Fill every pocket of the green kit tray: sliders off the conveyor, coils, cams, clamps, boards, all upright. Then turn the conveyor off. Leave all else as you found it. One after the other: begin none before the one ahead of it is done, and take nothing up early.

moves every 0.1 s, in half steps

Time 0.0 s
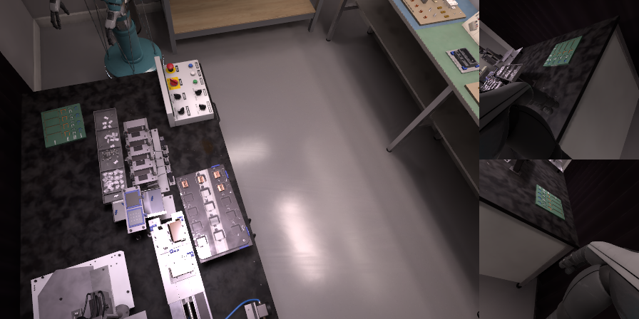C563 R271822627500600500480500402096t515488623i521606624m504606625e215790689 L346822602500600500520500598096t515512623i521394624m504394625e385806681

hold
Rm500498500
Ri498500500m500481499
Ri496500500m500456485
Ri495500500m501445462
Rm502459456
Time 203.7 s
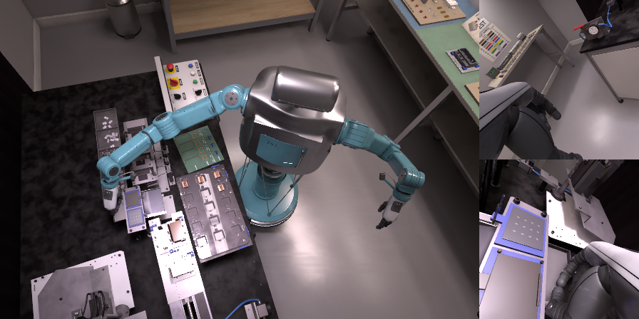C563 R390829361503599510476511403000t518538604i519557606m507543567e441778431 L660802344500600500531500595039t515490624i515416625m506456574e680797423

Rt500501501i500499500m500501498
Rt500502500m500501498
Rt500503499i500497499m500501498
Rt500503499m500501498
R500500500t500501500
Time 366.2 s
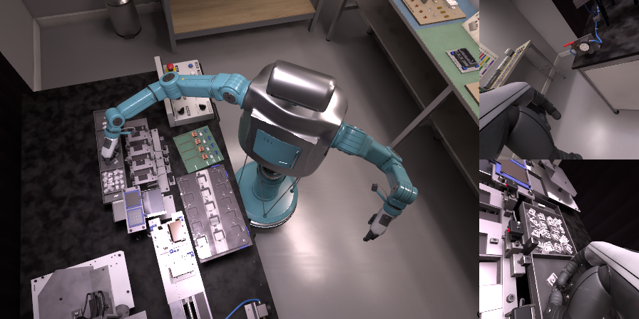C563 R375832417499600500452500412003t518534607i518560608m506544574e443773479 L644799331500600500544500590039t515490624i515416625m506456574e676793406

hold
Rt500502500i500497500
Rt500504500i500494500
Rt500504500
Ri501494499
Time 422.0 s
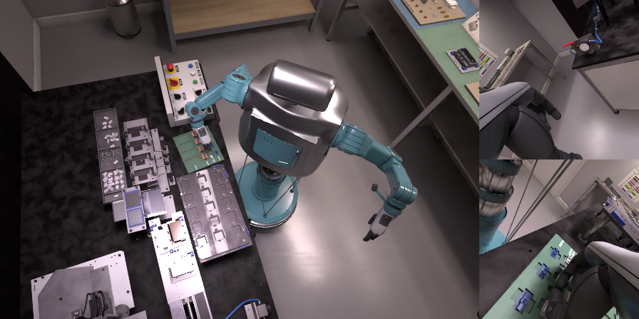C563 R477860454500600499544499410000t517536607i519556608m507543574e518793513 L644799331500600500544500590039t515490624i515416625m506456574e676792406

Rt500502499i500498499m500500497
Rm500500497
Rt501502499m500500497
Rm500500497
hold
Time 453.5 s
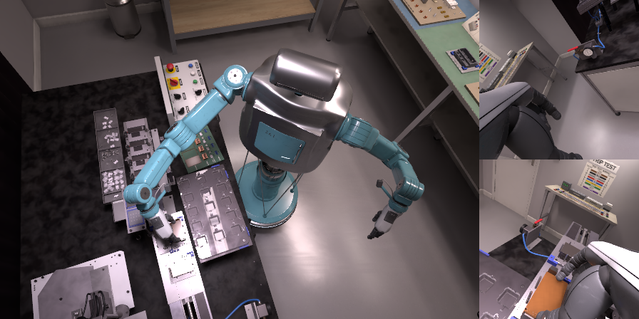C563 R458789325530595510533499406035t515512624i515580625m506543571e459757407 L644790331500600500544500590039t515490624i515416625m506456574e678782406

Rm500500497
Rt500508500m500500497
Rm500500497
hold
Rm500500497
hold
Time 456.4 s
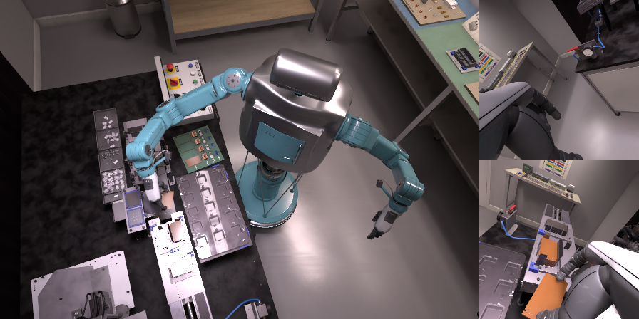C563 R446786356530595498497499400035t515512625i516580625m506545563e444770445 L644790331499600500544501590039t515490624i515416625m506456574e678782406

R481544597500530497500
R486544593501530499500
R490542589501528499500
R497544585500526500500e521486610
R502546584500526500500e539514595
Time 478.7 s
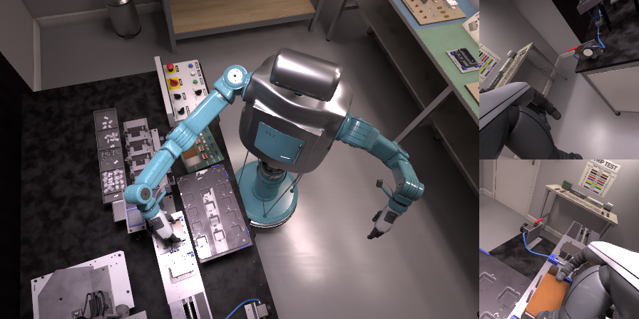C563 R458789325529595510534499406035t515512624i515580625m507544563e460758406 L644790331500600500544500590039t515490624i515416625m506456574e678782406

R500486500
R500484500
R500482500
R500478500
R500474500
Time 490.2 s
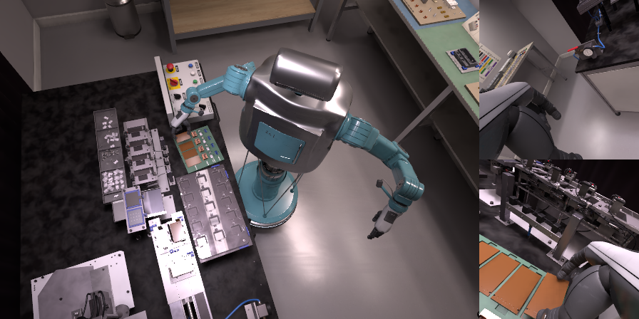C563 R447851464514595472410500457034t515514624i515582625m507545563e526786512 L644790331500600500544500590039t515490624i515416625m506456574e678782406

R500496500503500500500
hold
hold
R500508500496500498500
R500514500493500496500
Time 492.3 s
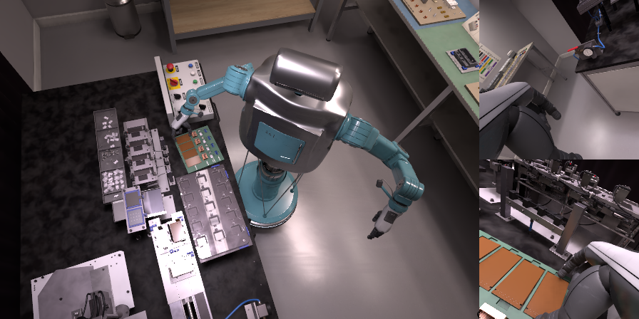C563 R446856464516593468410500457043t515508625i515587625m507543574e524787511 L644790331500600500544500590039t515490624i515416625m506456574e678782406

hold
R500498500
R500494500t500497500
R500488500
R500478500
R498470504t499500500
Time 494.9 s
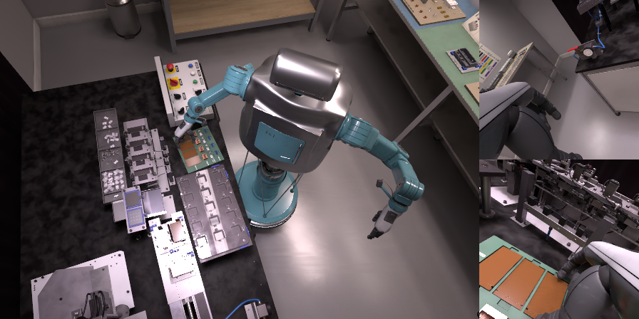C563 R452856453516595473410504458040t515509625i515584625m506543574e525788510 L644790331500600500544500590039t515490624i515416625m506456574e678782406

R500508500e490492510
R500504500e494496505
R500502500e500498503
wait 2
Rt500504500i500495500
hold
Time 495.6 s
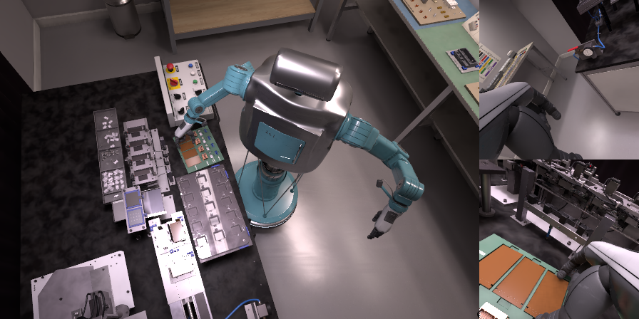C563 R452856453516595473410504458040t515509625i515584625m506543574e524787512 L644790331500600500544500590039t515490624i515416625m506456574e678782406

Ri500495500
Rt500504500i500495500
Ri500499500
Rt500504500
Rt500504500
Rt500504500
Rt500504500
Rt500504500i500499500
Rt500504500
Rt500504500
hold
Rt499504500
hold
Rt499504500
Rt499504500
Rt499500500
Rt499504499i500496500m501500499
Rt500508499i501492500m501500497
hold
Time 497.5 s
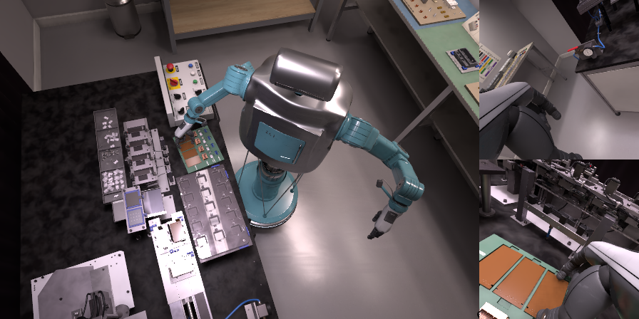C563 R452856453517595473410504458033t516514624i515582625m506543573e524787512 L644790331500600500544500590039t515490624i515416625m506456574e678782406

Rm500500497
Ri500492499m500500497
Rm500500497
Rm500500497
hold
R500500500501500501500m500500497
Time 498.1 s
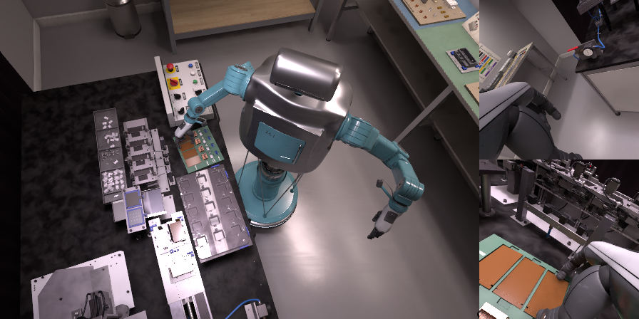C563 R452856453516595473410504458033t516514625i515582625m507543568e524787512 L644790331500600500544500590039t515490624i515416625m506456574e678782406

R500496500
R500492500m500500497
R500488500
R499484499499500501500
R499482499497500503500m500501499
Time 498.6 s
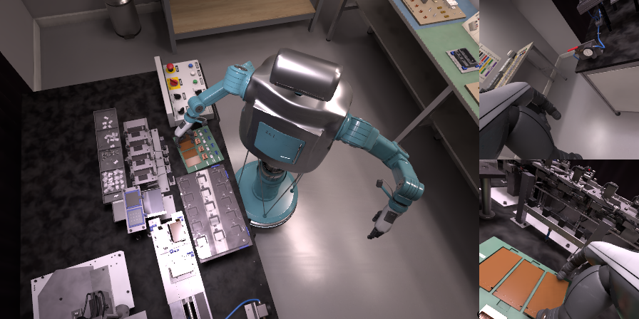C563 R452854453516595474410503458034t516514625i515582625m507543564e525786512 L644790331500600500544500590039t515490624i515416625m506456574e678782406

R499480499497498506500
R499484501
R499492501499500501500
hold
hold
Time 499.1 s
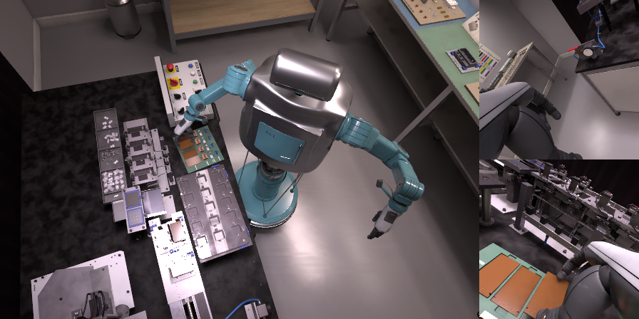C563 R451851453513595472410500457034t516514625i515582625m507544563e525785513 L644790331500600500544500590039t515490624i515416625m506456574e678782406

hold
R500506500496500498500
R500514500492500497500
R499516501493500496500
R499514501494500497500
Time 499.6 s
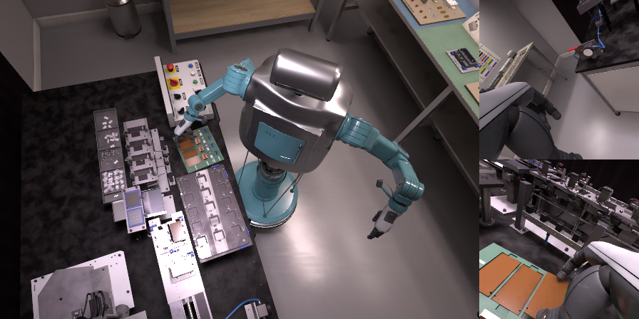C563 R451853453516593468410500457034t516514625i515582625m507544563e523784514 L644790331500600500544500590039t515490624i515416625m506456574e678782406

R500514500
R500514500
R500510500
R500508500
hold
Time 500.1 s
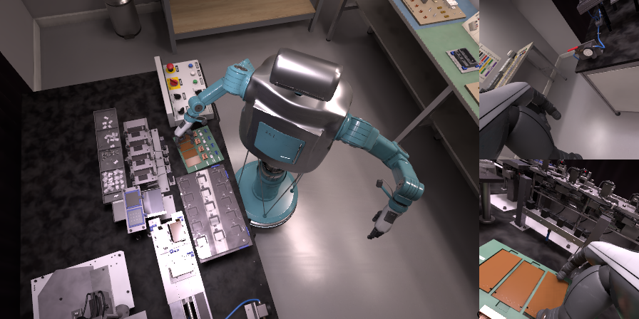C563 R451856453516593467410500457034t516514625i515582625m507544563e522784514 L644790331500600500544500590039t515490624i515416625m506456574e678782406

hold
hold
R500502500500498500500t500507499i501493500
Rt499501500i500498500m500500504
R500496500t499495500i500504500m500500506
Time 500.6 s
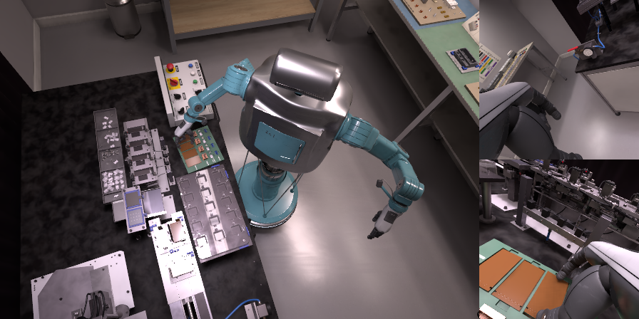C563 R451856453516593467410500456034t515514625i515581625m507544565e522784514 L644790331500600500544500590039t515490624i515416625m506456574e678782406

R500490500501500499500t500492500i500506500m500500506
R500484500m500500506
R499476501t500496500m500500505
R495466510
R491460520m500500502
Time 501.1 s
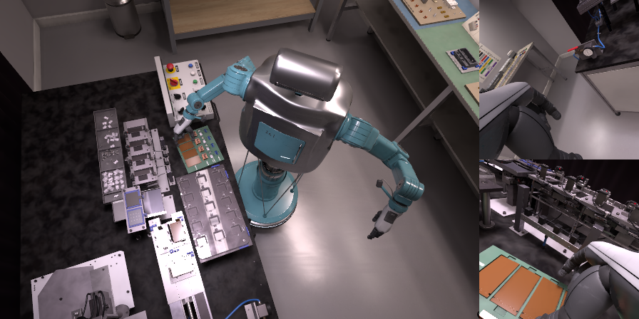C563 R451850454516593468410501456045t515506625i515587625m507544574e522782516 L644790331500600500544500590039t515490624i515416625m506456574e678782406

R485452528
R483452532
R486468526
R491484517
hold
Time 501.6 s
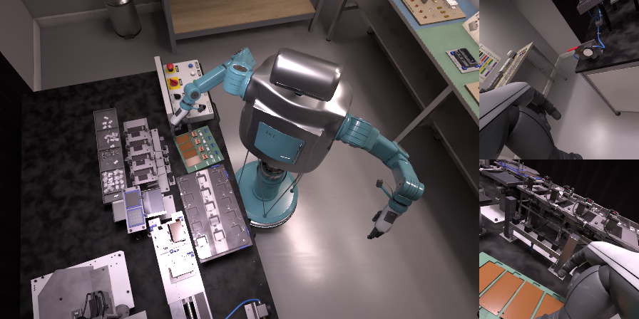C563 R447841461516593468410501456045t515506625i515587625m507544574e520775522 L644790331500600500544500590039t515490624i515416625m506456574e678782406

R500500503
hold
hold
R505512490t500501500i500498500
R511528479497500500500t500502500i500497500
R515542469496500501500t500506500i500493500m500500498
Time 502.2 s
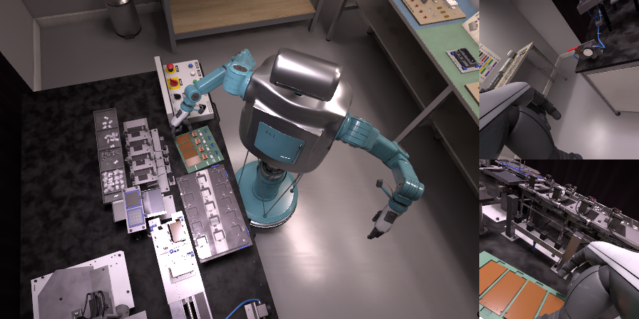C563 R448843459516593467410501456044t515507625i515586625m507544574e521777520 L644790331500600500544500590039t515490624i515416625m506456574e678782406

R518550467496498501500t500499500i500499500m499500500
R515546475497498500500t500503500i500497500
R508538485t500499500i500503500m500500501
R503526494i500502500
R501518499
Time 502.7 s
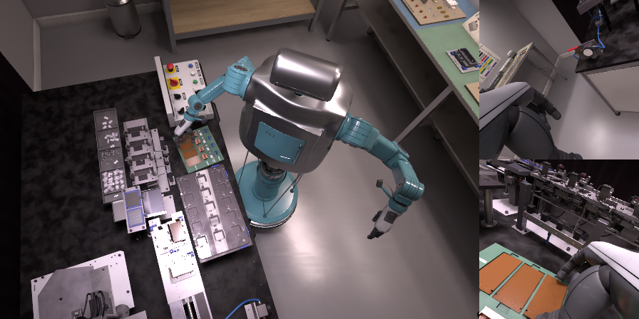C563 R452854453517592465410499455039t515509625i515583625m506544574e521783516 L644790331500600500544500590039t515490624i515416625m506456574e678782406

R500512500
R500508500
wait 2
Rt500502500i500497500
Rt500504500i500495500
hold
Ri500495500
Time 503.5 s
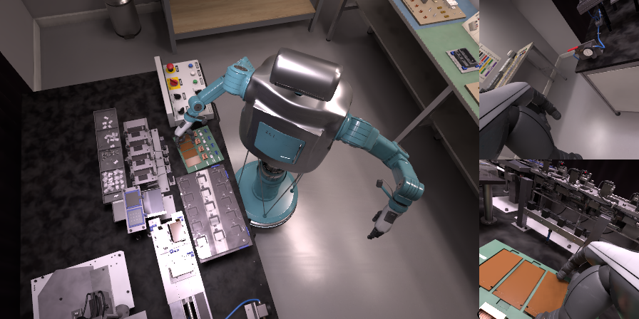C563 R452856453516592465410499456037t515511625i515582625m506544574e521783516 L644790331500600500544500590039t515490624i515416625m506456574e678782406

Rt500504500i499500500
hold
Rt500501500i500498500
Rt500504500i501493500m500500498
Rt500507499i501491499m500500497
Rm500500497
Rm500500497
Rm500500497
Rm500500497
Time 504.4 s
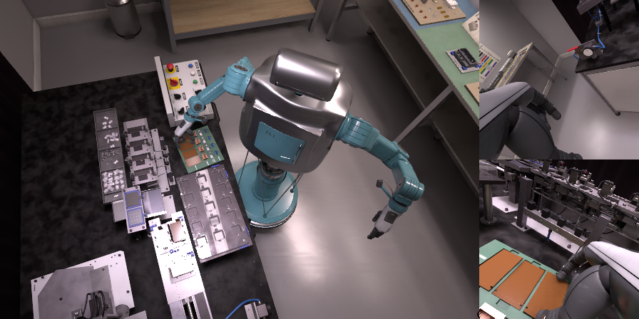C563 R452856453516592465410499456034t516513624i515581625m506544569e521783516 L644790331500600500544500590039t515490624i515416625m506456574e678782406

Rm500500497
R500500500m500500497
R500498500499502499500
R500494500m500500497
R501488499500500500500
R501484499504500502500
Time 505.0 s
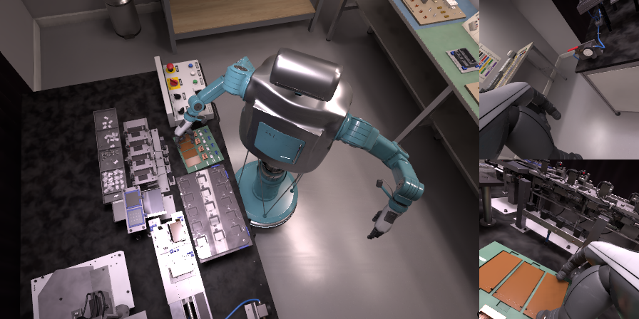C563 R452855453517592465410499456035t515513624i515581625m506544564e521783516 L644790331500600500544500590039t515490624i515416625m506456574e678782406

R500482497508500503500m500501498
R500480497511502506500
R499480499511502506500
R500488500
R500496500503500500500
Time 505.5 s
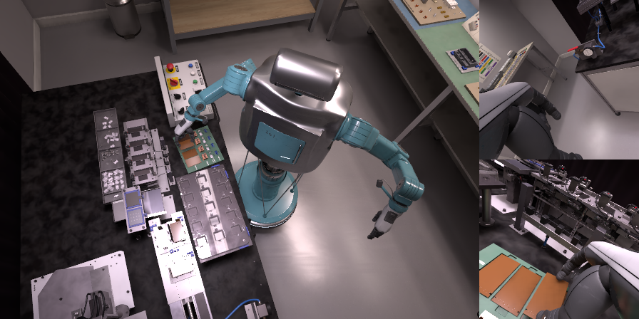C563 R452851453513595472410499457035t515513624i515581625m506545562e525784514 L644790331500600500544500590039t515490624i515416625m506456574e678782406

hold
hold
R499514501496500498500
R499526501492500497500
R499524501
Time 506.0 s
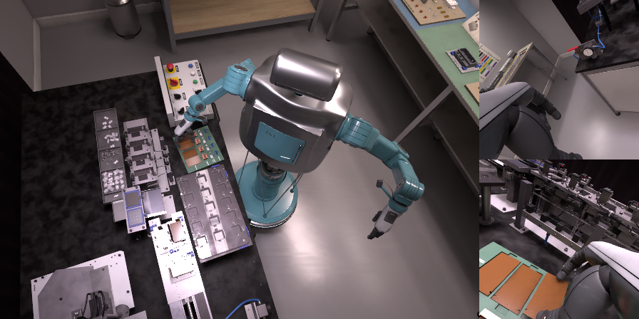C563 R451853453514594469410500457035t515513624i515581625m506545562e524784514 L644790331500600500544500590039t515490624i515416625m506456574e678782406

R500516500
R500510500
R500508500
hold
R500502500
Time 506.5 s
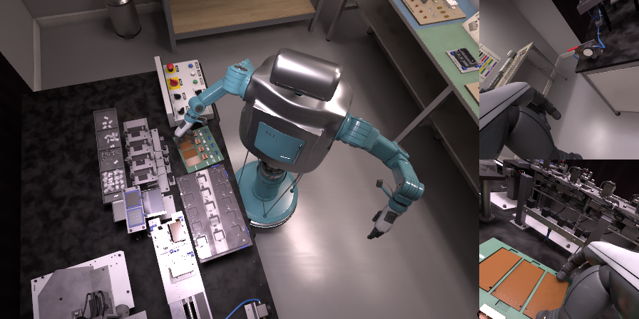C563 R451856453515594469410500457035t515513624i515581625m506545562e523785514 L644790331500600500544500590039t515490624i515416625m506456574e678782406

hold
hold
Ri500493500
Rt500503500i500496500m500499503
R500496500501498499500t500497500i500502500m500498507
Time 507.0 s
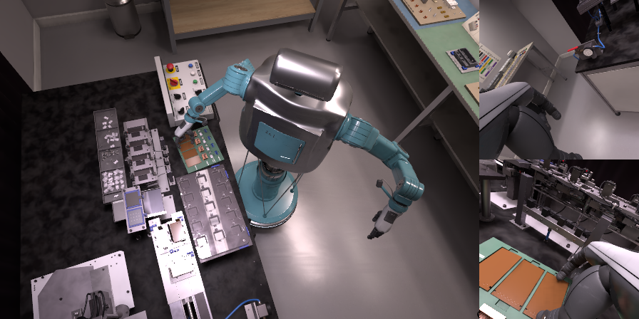C563 R451856453515594469410500457035t515513624i515581625m506545562e523785514 L644790331500600500544500590039t515490624i515416625m506456574e678782406

R500490500t500494500i500506500m500500508
R500482500500500500500t500493500i500507500m500500509
R499476501t500496500
R495468510
R492458518
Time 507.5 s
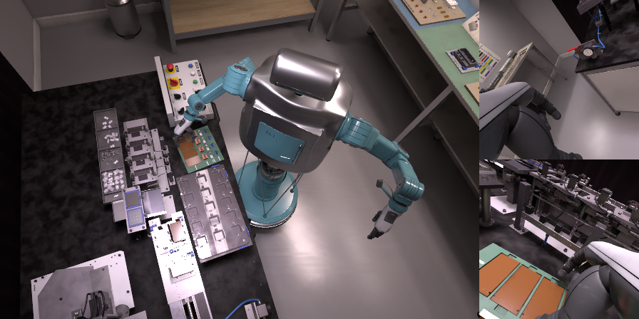C563 R451851454515594469410500457044t515507624i515587625m506544574e523782516 L644790331500600500544500590039t515490624i515416625m506456574e678782406

R486452529
R485452533
R486468526
R491486517
R497496508
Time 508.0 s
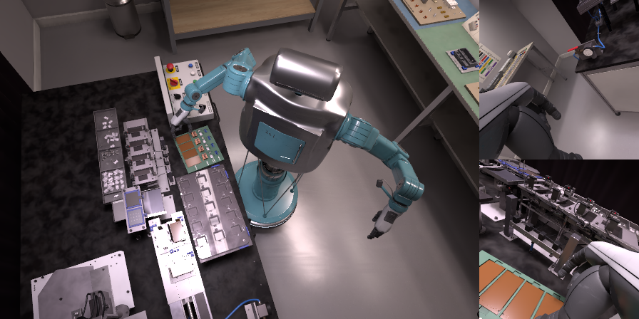C563 R448841460515594469410500457044t515507624i515587625m506544574e521775522 L644790331500600500544500590039t515490624i515416625m506456574e678782406

hold
R500500500
hold
R500498497t500502500i500499500
R505492487t500506500i500495500m500500499
R514488474t500502500i500498500m500499500
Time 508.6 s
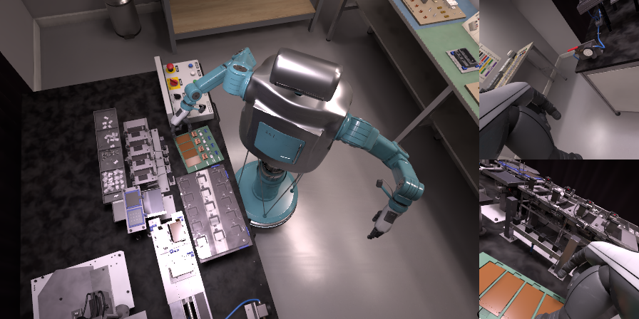C563 R449840459515594469410500457039t515510624i515584625m506544574e521775522 L644790331500600500544500590039t515490624i515416625m506456574e678782406

R526496448501500501500m500499500
R535510429m500500501
R539522416503500500500
R541532412503502500500e523556446
R537540419503502503500e510542458
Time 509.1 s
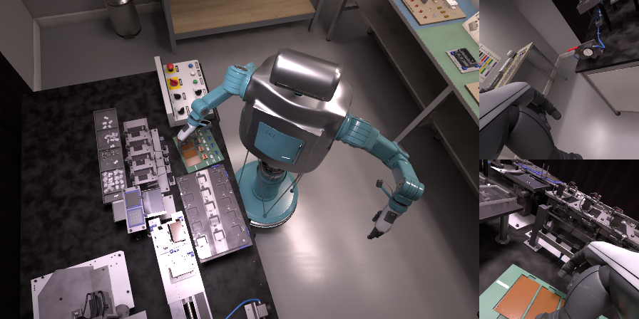C563 R458845439514595471410500457040t515509624i515585625m506543575e528787511 L644790331500600500544500590039t515490624i515416625m506456574e678782406

R530544433e497530467
R521544458e488516484
R509540480e480506499
R502530496e481500506
R500518500e484498507
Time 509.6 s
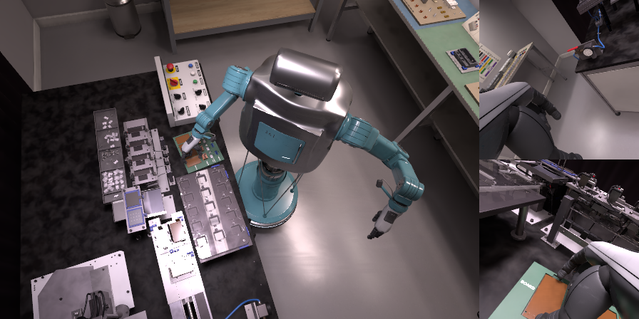C563 R462855431513595471409500457040t515509624i515585625m506544575e525791507 L644790331500600500544500590039t515490624i515416625m506456574e678782406

R501510501e487496507
R501508501e489496505
hold
hold
hold
Rt500505500i500494500
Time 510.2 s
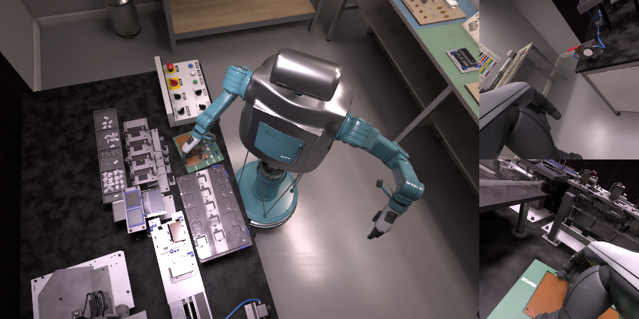C563 R462856431513595471410500457040t516509624i515585625m506544575e523790508 L644790331500600500544500590039t515490624i515416625m506456574e678782406

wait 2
Rt499504500i500495500
Rt499504500i500495500
Rt499500500i500499500m500500499
Rt499504500i500495500m500500498
Rt500507499i501492499m500500497
Rm500500497
Rm500500497
Rm500500497
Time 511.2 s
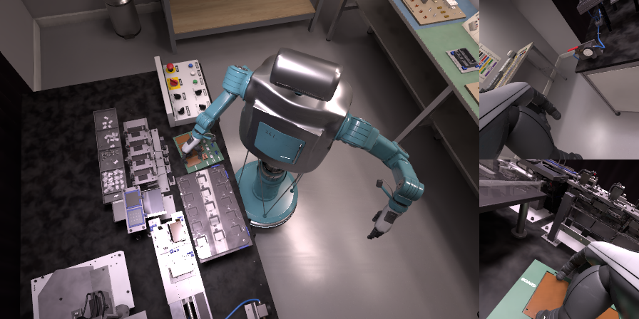C563 R462856431513595471409500457034t516513624i516581625m506544571e523790508 L644790331500600500544500590039t515490624i515416625m506456574e677782406

Rm500500497
Rm500500497
R500502500503498500500
R501500499m500500497e489498505
Re486496508
R500500497m500500497
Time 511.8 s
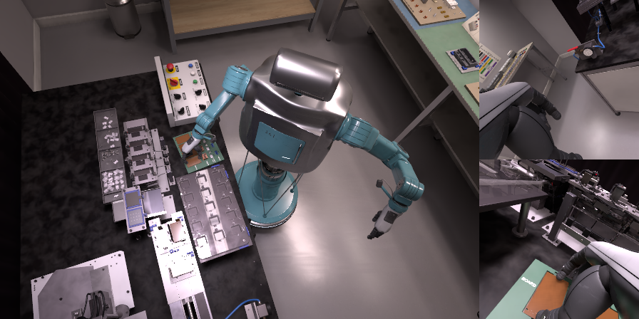C563 R462856431513595473410500457034t516513624i516581625m506544565e522790509 L644790331500600500544500590039t515490624i515416625m506456574e678782406

Re489498505
hold
Rt500507500m500501498
hold
hold
hold
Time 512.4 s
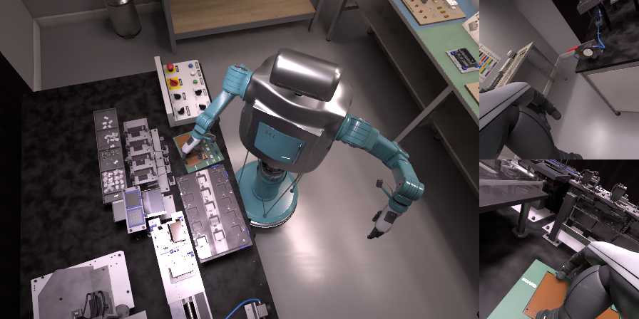C563 R462856431513595473410500457035t516513624i516581625m506545562e520789510 L644790331500600500544500590039t515490624i515416625m506456574e678782406

Ri500492500
Rt500504500i500495500m500500503e490494507
R500496500t500499500i500501500m500499506
R499492501t500495500i500505500m500497509e487492509
R500484500t500494500i500506500m500499508e491490511
